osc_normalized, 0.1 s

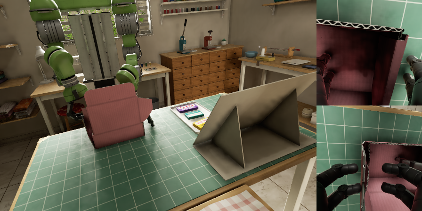R 457 -63 119, -3 16 -99, -18 97 16, 36, tips 18 -24 132, 18 28 130, -18 28 130, -18 -21 130. L 457 136 14, 2 1 -100, -16 99 1, 126, tips 19 74 147, 18 -77 145, -18 -75 146, -18 74 147. Base. Camera 1206 86 453, -89 20 -41, 25 96 -9

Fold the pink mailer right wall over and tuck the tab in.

[0.032, -0.168, 0.010, 0.130, 0.025, -0.001, 0.38, 0.000, -0.007, 0.001, 0.000, 0.000, 0.000, 0.000, 0.000, 0.000, 0.000, -0.008, 0.003, -0.001, -0.002, 0.001, 0.000, 0.000, 0.000, -0.89, 0.000, 0.000, 0.000, 0.000, 0.006, 0.002, 0.000, 0.000, 0.000, 0.000, 0.000, 0.000, 0.000, 0.000, 0.000]
